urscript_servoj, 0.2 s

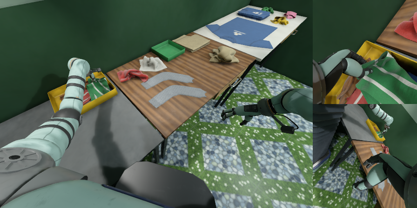R joints 49 77 -52 109 125 -64 -33, 426 -240 922, 0 -1 -100, 15 99 -1, 61, tips 13 3 105, 18 77 106, 4 77 105. L joints 38 37 19 59 31 -81 46, 571 578 861, -1 -1 -100, -72 -69 1, 3, tips 18 -32 104, 18 -45 104, 4 -49 105. Torso joints 265. Base. Head 14 49. Camera 121 20 1382, 56 16 -81, 25 -97 -3
servoj([0.8466, 1.3380, -0.9050, 1.9032, 2.1855, -1.1149, -0.5721]) # right
rq_move(62) # right
set_thumb([0.013, 0.003, 0.105]) # right
set_index([0.018, 0.077, 0.106]) # right
set_middle([0.004, 0.077, 0.105]) # right
servoj([0.6648, 0.6510, 0.3249, 1.0232, 0.5448, -1.4144, 0.8087]) # left
rq_move(247) # left
set_thumb([0.018, -0.032, 0.104]) # left
set_index([0.018, -0.045, 0.104]) # left
set_middle([0.004, -0.049, 0.105]) # left
set_torso([0.265])
set_base([0.000, 0.000, 0.0000])
set_head([0.2497, 0.8484])

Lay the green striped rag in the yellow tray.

rq_move(61) # right
set_index([0.018, 0.076, 0.106]) # right
servoj([0.6911, 0.6650, 0.3082, 0.9386, 0.5246, -1.3379, 0.7853]) # left
rq_move(255) # left
set_thumb([0.017, -0.042, 0.101]) # left
set_index([0.017, -0.038, 0.101]) # left
set_base([0.000, 0.000, -0.0004])
set_head([0.2478, 0.8480])
